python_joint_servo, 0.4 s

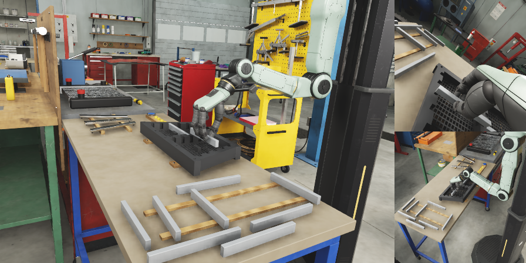R joints -14 -7 113 6 -67 -9, 509 151 96, 4 3 -100, 92 38 5, 7, tips 19 42 148, 30 68 150, 8 68 150, -13 52 68. Torso joints 815. Base. Camera 667 1161 398, -12 -95 -28, -99 11 5
arm.servo_j([-0.251, -0.130, 1.979, 0.107, -1.163, -0.148])
arm.gripper.move(0.007)
arm.move_thumb(0.019, 0.042, 0.148)
arm.move_index(0.030, 0.068, 0.150)
arm.move_middle(0.008, 0.068, 0.150)
arm.move_ring(-0.013, 0.052, 0.068)
torso.move(0.815)
base.move(0.000, 0.000, 0.000)

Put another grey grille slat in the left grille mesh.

arm.servo_j([-0.251, -0.131, 1.971, 0.109, -1.152, -0.152])
arm.gripper.move(0.000)
arm.move_thumb(0.022, 0.060, 0.142)
arm.move_index(0.029, 0.059, 0.146)
arm.move_middle(0.007, 0.059, 0.146)
